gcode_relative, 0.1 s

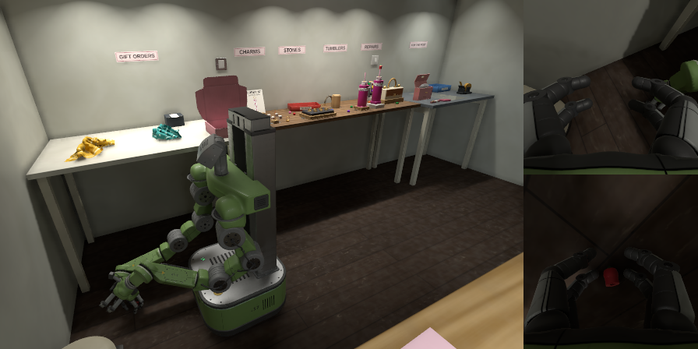R 541 -209 18, 1 0 -100, 67 -74 0, 39, tips 19 -27 146, 18 27 146, -18 28 147, -18 -27 146. L 590 19 339, 66 -38 -64, -50 -87 0, 54, tips 18 35 135, 18 -34 135, -18 -35 134, -18 35 134. Base. Camera 389 1113 1319, -41 -81 -42, -89 46 -3

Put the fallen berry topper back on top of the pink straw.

T1 G91 G1 X0.0 Y0.0 Z0.0 A0.0 B0.0 C0.0 S37.2
T1 M100 (thumb) 0.0 2.6 0.0
T1 M100 (index) 0.0 -2.5 -0.1
T1 M100 (middle) 0.0 -2.6 0.6
T1 M100 (ring) 0.0 2.2 -0.2
